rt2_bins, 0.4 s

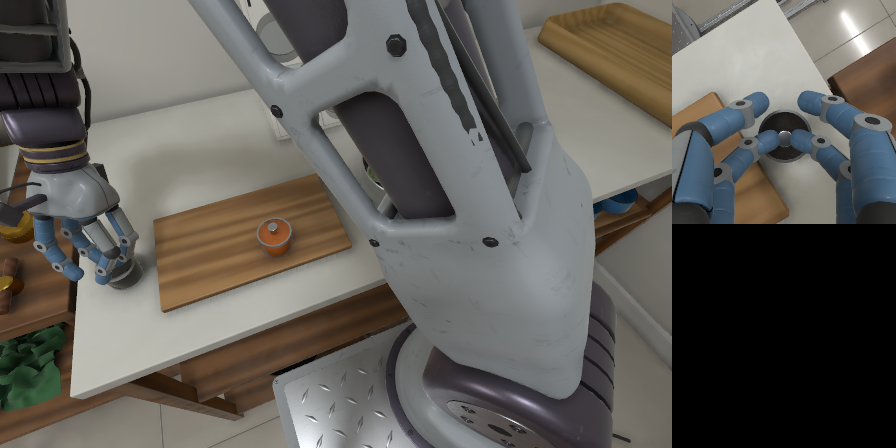R 626 400 64, -38 22 -90, 50 86 0, 23, tips 18 -19 147, 18 19 146, -18 12 144, -18 -12 144. Camera 304 163 472, 53 -21 -82, -37 -93 0

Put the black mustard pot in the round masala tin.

0 127 120 159 128 128 128 209 128 128 128 128 128 128 128 128 128 128 128 128
